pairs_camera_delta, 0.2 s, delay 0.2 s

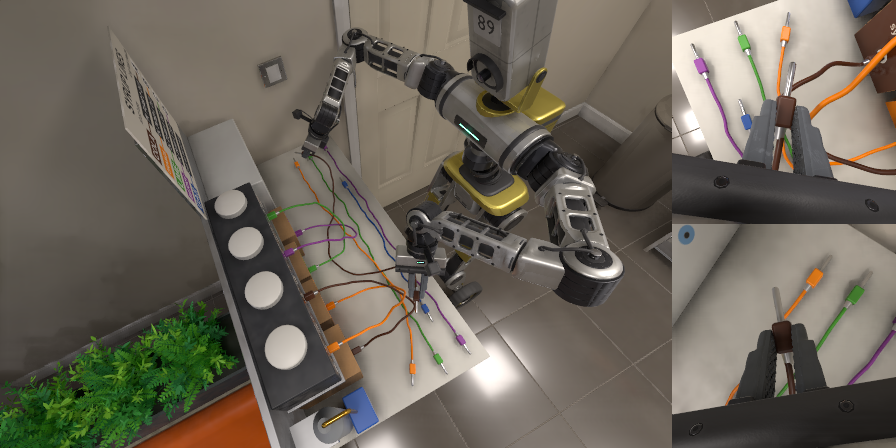R -107 -258 1139, -37 35 86, 28 -84 46, 15. L 200 169 784, 4 88 48, -98 -5 18, 15. Base. Camera 1821, -12 -51 -85

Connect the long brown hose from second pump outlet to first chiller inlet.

R: position x=-16 y=+7 z=-61 rotation rx=-1.7 ry=-7.3 rz=-11.9 grip=-15 | L: position x=-64 y=-30 z=-8 rotation rx=+2.0 ry=+8.3 rz=+14.3 grip=-15 | base forward=+0 left=+0 turn_left=+0.0
